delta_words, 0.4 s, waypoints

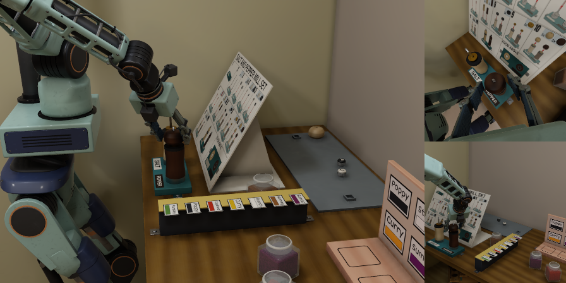R -108 448 1201, 21 81 55, 94 -1 -34, 65. Base. Camera 599, 0 36 93, 100 1 0

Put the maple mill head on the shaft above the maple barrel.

R right 11 up 77 away 9 cw 1 B500500500
